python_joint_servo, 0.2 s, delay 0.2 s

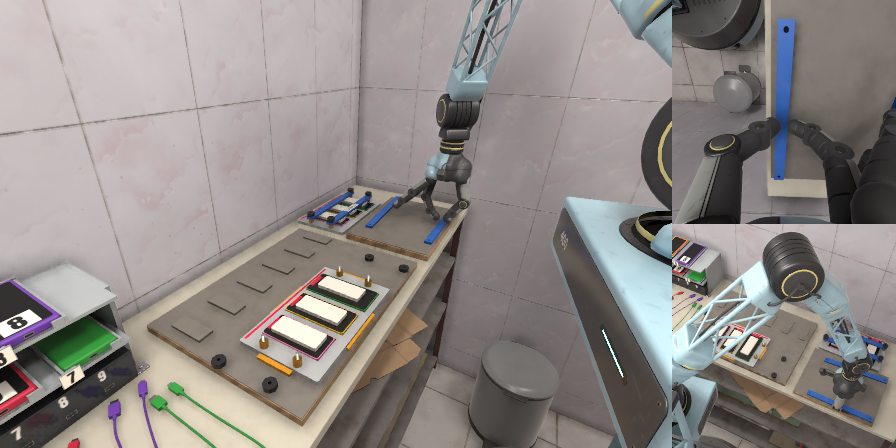R joints 58 41 -2 114 4 26 -54, 353 -512 55, 0 1 -100, 99 -17 -1, 8, tips 0 -17 176, 30 125 157, 0 15 178, -30 122 159. Torso joints 481. Camera 309 418 447, 33 -84 -43, -93 -37 1
arm.servo_j([1.018, 0.710, -0.043, 1.994, 0.070, 0.451, -0.940])
arm.gripper.move(0.008)
arm.move_thumb(0.000, -0.017, 0.176)
arm.move_index(0.030, 0.125, 0.157)
arm.move_middle(0.000, 0.015, 0.178)
arm.move_ring(-0.030, 0.122, 0.159)
torso.move(0.481)

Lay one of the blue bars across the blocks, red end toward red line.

arm.servo_j([1.025, 0.728, -0.041, 1.985, 0.069, 0.438, -0.946])
arm.move_thumb(0.000, -0.016, 0.175)
arm.move_middle(0.000, 0.014, 0.178)
arm.move_ring(-0.030, 0.125, 0.157)
